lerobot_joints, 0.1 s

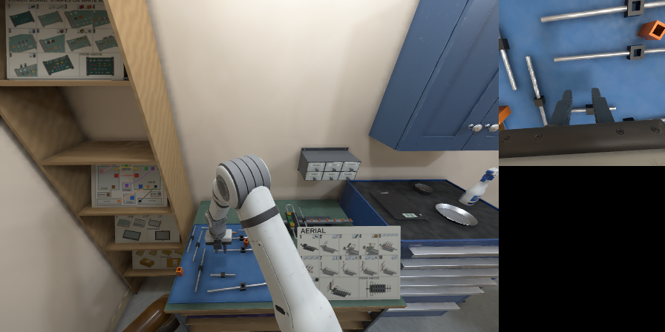R joints -33 41 110 0 29 33, 484 273 885, 0 0 -100, 1 -100 0, 28. Torso joints 564. Base. Camera 14 148 1619, 86 -2 -51, -2 -100 0
{"j1.pos": -32.8, "j2.pos": 40.8, "j3.pos": 109.9, "j4.pos": -0.2, "j5.pos": 29.4, "j6.pos": 32.6, "grip.pos": 26, "t1.pos": 563.9, "forward.pos": 0.0, "left.pos": 0.0, "turn_left.pos": 0.0}

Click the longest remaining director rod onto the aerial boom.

{"j1.pos": -40.0, "j2.pos": 42.8, "j3.pos": 106.8, "j4.pos": 0.5, "j5.pos": 30.3, "j6.pos": 39.1, "grip.pos": 26, "t1.pos": 563.9, "forward.pos": 0.1, "left.pos": 0.0, "turn_left.pos": 0.0}
